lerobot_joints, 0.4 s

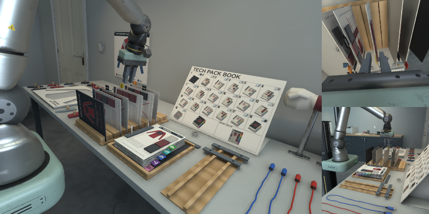R joints -3 12 4 109 16 61 -87, 470 108 202, -4 25 -97, -100 6 6, 19. Torso joints 503. Camera 12 -493 349, 71 62 -33, 68 -73 8
{"j1.pos": -2.9, "j2.pos": 11.5, "j3.pos": 4.5, "j4.pos": 108.9, "j5.pos": 15.8, "j6.pos": 61.1, "j7.pos": -87.0, "grip.pos": 17, "t1.pos": 502.9}

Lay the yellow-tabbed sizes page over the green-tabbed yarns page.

{"j1.pos": -3.0, "j2.pos": 12.1, "j3.pos": 5.3, "j4.pos": 108.6, "j5.pos": 16.0, "j6.pos": 60.9, "j7.pos": -89.6, "grip.pos": 17, "t1.pos": 502.9}
